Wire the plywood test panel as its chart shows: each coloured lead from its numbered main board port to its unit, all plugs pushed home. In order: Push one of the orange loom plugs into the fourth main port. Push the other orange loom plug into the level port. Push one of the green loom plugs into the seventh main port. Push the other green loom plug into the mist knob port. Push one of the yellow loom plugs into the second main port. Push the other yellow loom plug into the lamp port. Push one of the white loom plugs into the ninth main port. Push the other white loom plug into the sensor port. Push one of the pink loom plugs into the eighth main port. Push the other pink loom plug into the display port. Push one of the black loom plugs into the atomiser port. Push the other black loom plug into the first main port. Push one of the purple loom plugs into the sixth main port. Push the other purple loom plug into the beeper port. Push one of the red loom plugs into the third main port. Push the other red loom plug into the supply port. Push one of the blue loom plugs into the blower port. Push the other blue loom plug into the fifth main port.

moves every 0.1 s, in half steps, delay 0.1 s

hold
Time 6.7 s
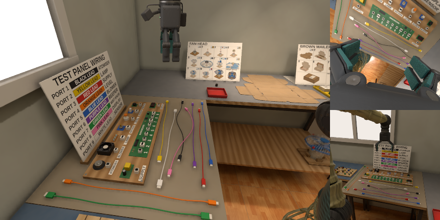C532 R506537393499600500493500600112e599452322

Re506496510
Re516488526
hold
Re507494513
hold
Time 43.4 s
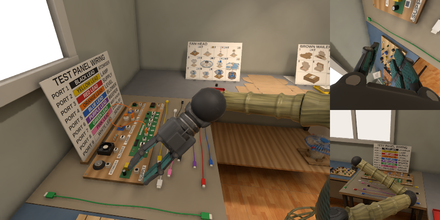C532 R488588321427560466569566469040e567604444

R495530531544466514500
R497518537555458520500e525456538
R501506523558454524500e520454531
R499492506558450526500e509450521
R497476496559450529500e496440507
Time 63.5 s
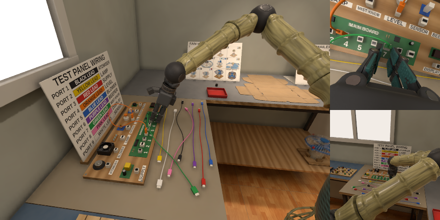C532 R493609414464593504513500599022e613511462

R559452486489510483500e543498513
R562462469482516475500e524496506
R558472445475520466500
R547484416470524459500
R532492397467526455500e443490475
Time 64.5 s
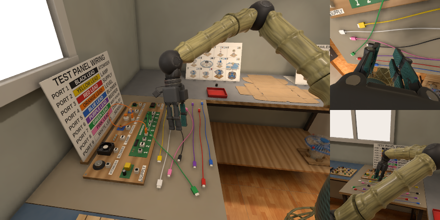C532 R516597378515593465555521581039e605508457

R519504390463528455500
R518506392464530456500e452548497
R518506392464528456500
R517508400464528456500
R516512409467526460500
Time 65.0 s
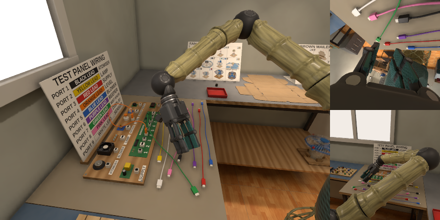C532 R521598348535565433581515557038e591518455

R516524423472522467500e468566510
R512534439477518474500e472568510
R509540462484512483500
R505538478491508491500
R503524490
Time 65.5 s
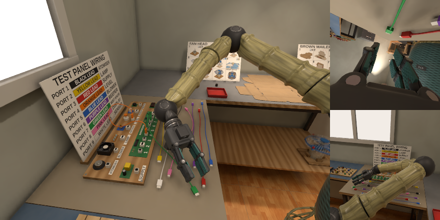C532 R525605330536538415592501540038e582533455

R502512496498502499500
hold
hold
hold
R495514497500502500486
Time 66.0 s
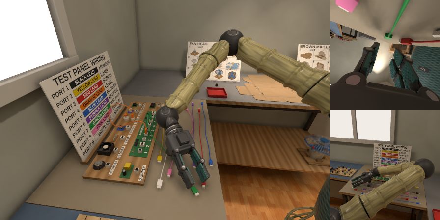C532 R525608329535536413593500538038e581536456

R490528497
R494528499
R498522499
R501514498
R501508498
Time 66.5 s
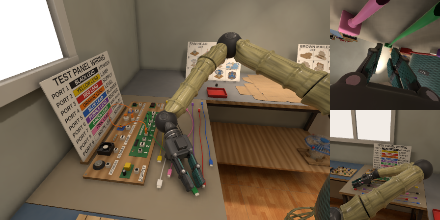C532 R524614329535535413593500537024e579538455

R501506498
hold
R501506498503500499476
hold
hold
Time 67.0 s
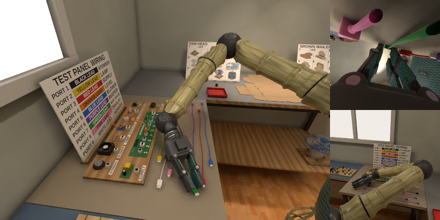C532 R523614328534536413593501537015e579539455

hold
R503504499501500498500
hold
hold
R494486508504498502500
R486462518508494506500e512468499
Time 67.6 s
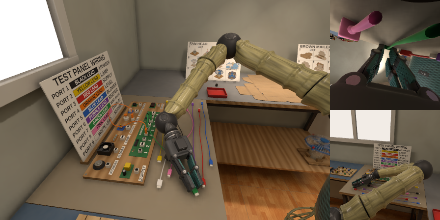C532 R523614328534535413593501537015e579539455

R477436526514490516500
R470424536521484525500
R460422554526478532500
R452426570530474538500
R447442587533472540500e525430479
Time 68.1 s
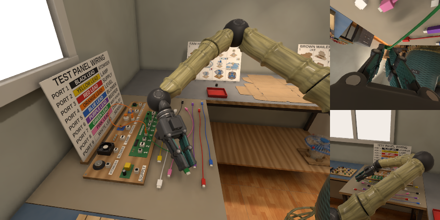C532 R516598338535554423587511548015e583523452

R446458598535472541500e525442484
R446466603535472541500e525448486
R448468604534472543500e527452487
R449470602534472543500e530458491
R446472603536474544500e528464494
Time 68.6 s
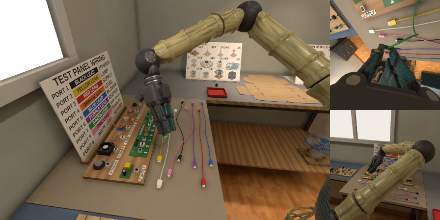C532 R502586364524584452565523572015e590508448

R439480599536474544500e523470494
R432488595534472543500e516478495
R424502589535474541500e507486495
R420516580535474541500e500494496
R431544558533476540500e496500495
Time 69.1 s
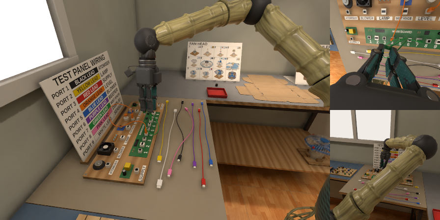C532 R484582390495598483536518592015e595501447

R445570536530478538500e492504498
R462578516523482533500e487506495
R473574504517486523500e483508493
R479558500510490515500
R481542501
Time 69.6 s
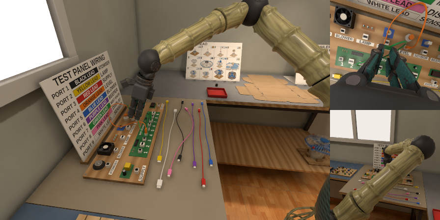C532 R470598399467594503515502599015e592503446

R487526502
R493514501
R496506498
R498502499
R498500499
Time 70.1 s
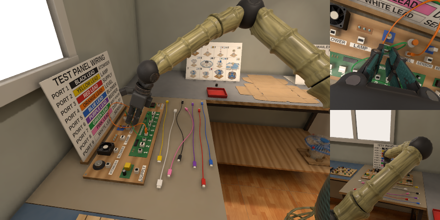C532 R467605400464593504513501599015e588505445

hold
hold
R513504498
R524508497
R520510497
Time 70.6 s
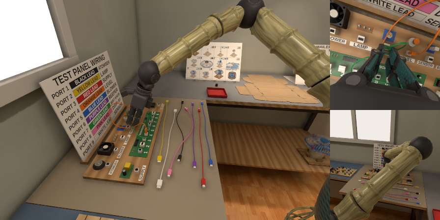C532 R469606400464593504513501599015e589505445

R510510498
R498508499
R490504502
R483500502e488508498
R481500501e488508498
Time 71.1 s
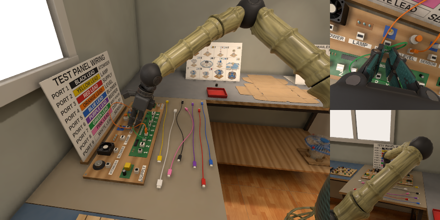C532 R469607400464593504513501599015e589505445

R488500501e492504498
R496500498e498502499
R500508500e498502499
R500516500e496504500
R500518500e493506501
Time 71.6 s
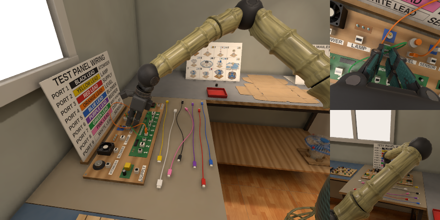C532 R467608400464593504513501599015e587506444

R500522500e491508500
R500522500501500498500e492508498
R498518499
R500504500
R500496500
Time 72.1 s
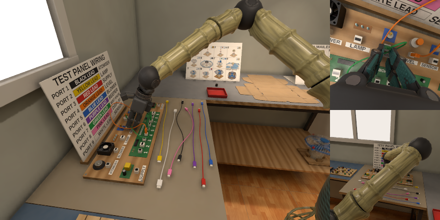C532 R467610400463593505513500599015e587506444

hold
R501496498
hold
hold
R501498498
R500500500500500500510
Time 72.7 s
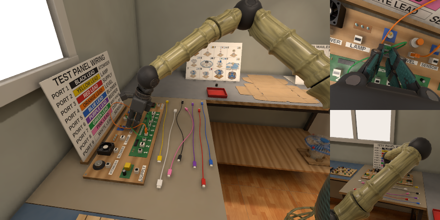C532 R467610400464593504513501599015e586506444

R500500500500500500507
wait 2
R501500498
hold
R501496498
R508478497
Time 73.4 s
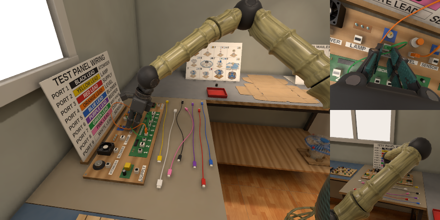C532 R467610400464593504513501599022e586506444

R515456497498500499500e525488509
R521440495492506494500e529490513
R523438494484514487500e527492514
R527440492478520482500e523498517
R532442490472526476500e520506517
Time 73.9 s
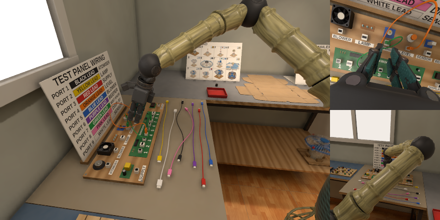C532 R471598399469595500518506598022e592504446

R544448489466530471500
R554456488462532469500
R562468485460534468500
R564480482460534468516e531528536
R557494469460534468500e524534535
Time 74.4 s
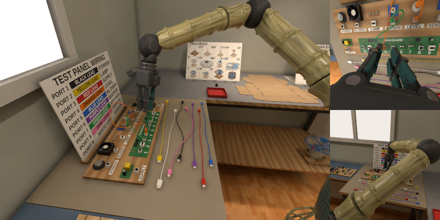C532 R484586396490596476549526583022e600506453

R547506457459534467500e514536530
R535516446460534465500e501540523
R524522442461534466500
R514526439460534468500
R510528438459534467500
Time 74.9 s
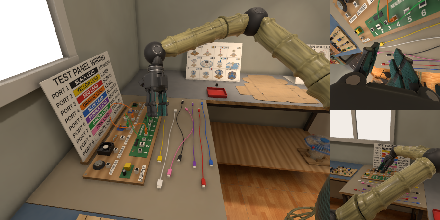C532 R496587385504582443580531552038e603515460

R512530439459536467500
R511532440460536470500
R510534447461534471500e501566528
R507536452463532471500
R506540458467528473500
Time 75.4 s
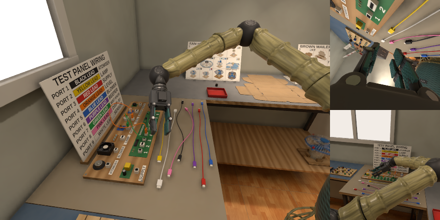C532 R499595369502555417598517513038e601528465

R504542466471524478500
R502542474481518485500
R501538485490510493500
R500526491
R500512496498502499500
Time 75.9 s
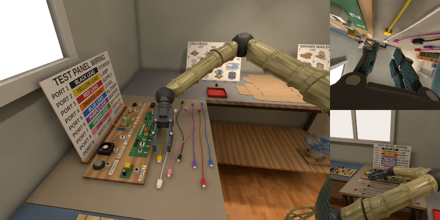C532 R499606361494537407600500493038e600541469

hold
hold
hold
R500500500500500500488
hold
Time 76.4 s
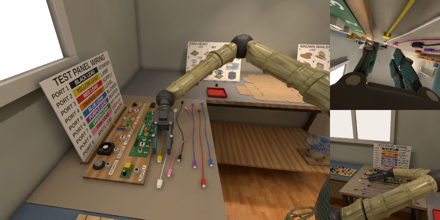C532 R499608360493536407600500493038e600542469

hold
hold
R499504497500504500500
R498510499500512500500
R496514500500518500500
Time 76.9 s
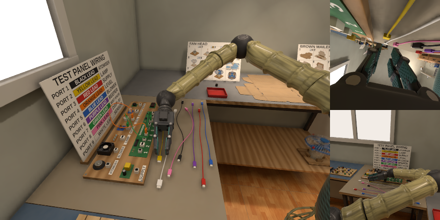C532 R499609360491536407600500490026e600542469

R496514500500516500500
R496516498500510500500
R498518499502506501500
R500516500
R501510498500500500500
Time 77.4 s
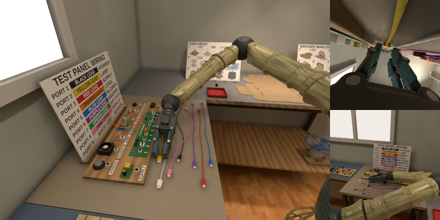C532 R498613360481536409598500480026e603544471

R501508498
hold
R501506498500500500474
hold
hold
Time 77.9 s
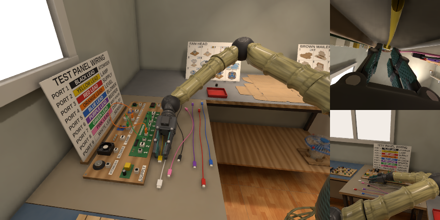C532 R499614360481535408598500480018e603545471

hold
hold
hold
R495488502507496504500e499490497
R492472503511492508500e497472492
R494466499519484512500e489452483
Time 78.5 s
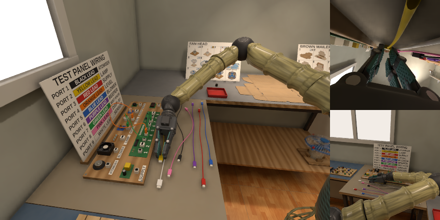C532 R498613361482536409598501481015e603545471

R497466496526478516500
R496468495532472521500
R495468497536468526500
R496466498540464528500
R496468500541464526500
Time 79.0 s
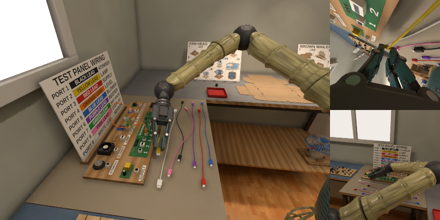C532 R497604360493555417598521505015e599529464

R495470502541464526500
R495474504541464529500
R495476509541464529500e492434455
R494480511541464526500
R493488514541464526500
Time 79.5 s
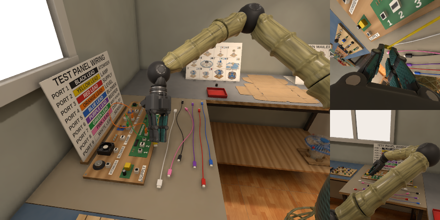C532 R496596362498581442581535547015e595509452

R493496517541464529500
R496500516541464529500
R495504518541464529500e502448458
R491508518540464528500
R492512516540466528500
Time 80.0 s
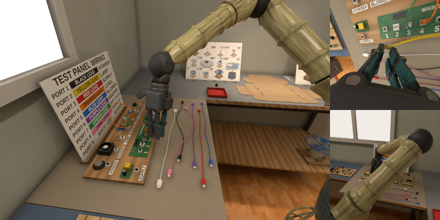C532 R494595366488596474550528582015e595494440

R491512513538468527500
R490514511537470524500e497454446
R489520508532472521500e492464451
R487522507525476518500
R483524507515488510500
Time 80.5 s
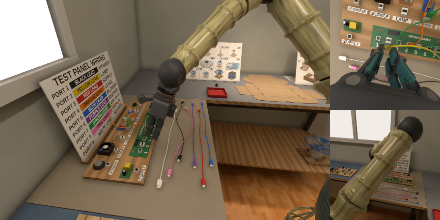C532 R491599370469595501519506598015e594482427

R480526503
R483522502502498501500
R491512500
R498502499
R498502499
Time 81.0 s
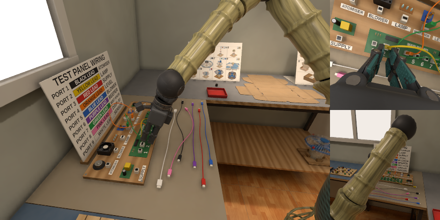C532 R487605371465593505513499599015e589482422

hold
hold
hold
R500506500
R500512500
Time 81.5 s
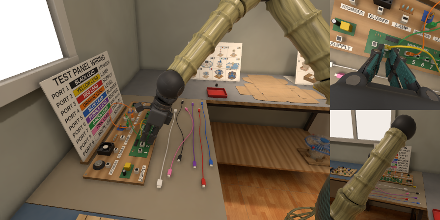C532 R486605371465593505513500599015e589482422

R500514500
R501510498
R501512498
R500516500
R502518501e491508504
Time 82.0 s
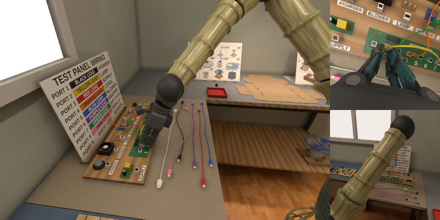C532 R486609371464593505513500599015e587482421

R502522501
hold
hold
R501502498
R501496498
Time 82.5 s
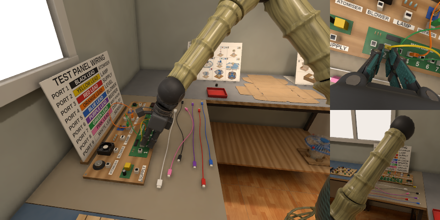C532 R486610371463593505513500599015e586483421

R501494498
hold
hold
R503498499
R503500499500500500510
R503500499500500500507
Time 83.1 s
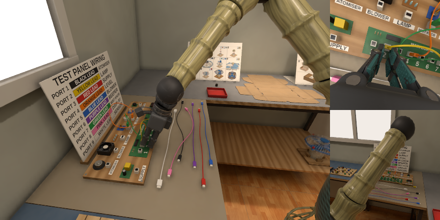C532 R486610371465593505513500599016e586483421

hold
hold
R501496498
R513480498
R530460495501498498500e536484512
